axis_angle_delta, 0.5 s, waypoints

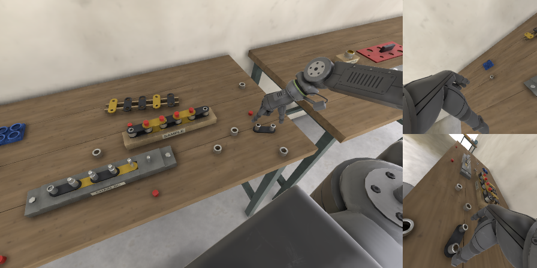R 364 -466 50, 0 0 -100, 59 81 0, 55, tips 13 -7 104, 13 85 105, 6 37 63, -8 34 56, -18 32 50. L 475 400 302, 0 0 -100, -100 0 0, 81, tips 13 10 103, 18 -89 104, 3 -90 105, -11 -90 102, -24 -88 86. Base. Head -33 51. Camera 115 -41 526, 52 -34 -78, -54 -84 0

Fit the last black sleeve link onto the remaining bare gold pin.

right position: 0.0 0.0 -2.7; rotation: -0.44 0.83 -0.35 0.1; gripper: 5.5; thumb: 0.0 0.0 0.0; index: 0.0 0.0 0.0; middle: 0.0 0.0 0.0; ring: 0.0 0.0 0.0; little: 0.0 0.0 0.0
left position: 0.0 0.0 0.0; rotation: -0.94 0.33 -0.03 0.1
base: 0.0 0.0 0.0
